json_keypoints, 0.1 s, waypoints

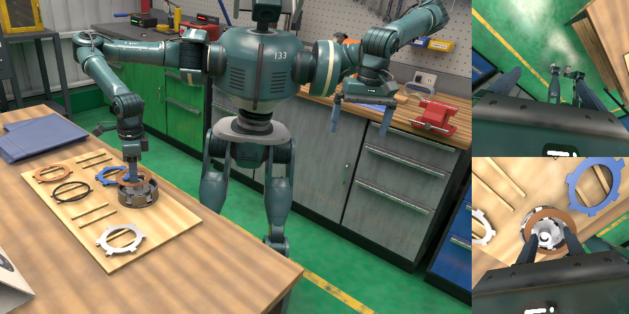R 378 -331 84, 0 -1 -100, -94 -34 0, 51. L 402 255 295, 0 0 -100, 0 -100 0, 110. Base. Camera 1229 -19 644, -87 -2 -49, -7 100 7
{"right": {"points": [378.0, -330.2, 204.2, 410.8, -318.9, 84.1, 344.4, -342.8, 84.4]}, "left": {"points": [401.8, 254.9, 415.2, 401.8, 190.0, 295.2, 401.8, 320.0, 295.3]}, "base": [0.0, 0.0, 0.000]}

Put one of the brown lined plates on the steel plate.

{"right": {"points": [387.0, -316.6, 204.3, 422.1, -304.3, 84.5, 353.5, -328.9, 84.1]}, "left": {"points": [401.3, 254.8, 415.3, 401.3, 189.7, 295.3, 401.3, 319.7, 295.3]}, "base": [0.2, 0.1, 0.000]}
